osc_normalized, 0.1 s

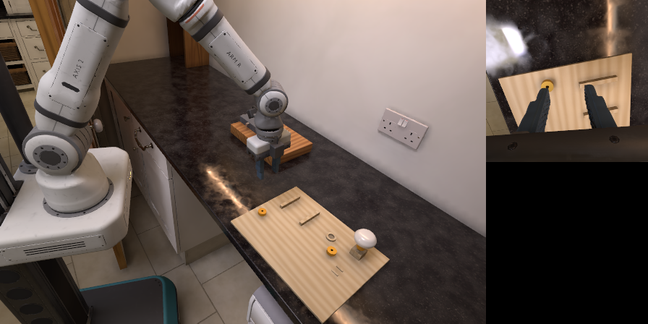R 560 -47 133, 10 1 -100, 94 32 9, 41. Base. Camera 306 -626 631, 24 76 -60, 97 -25 7

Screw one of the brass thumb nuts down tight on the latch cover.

[-0.028, -0.072, -0.085, -0.009, 0.043, 0.047, 0.26, 0.000, 0.000, 0.000]
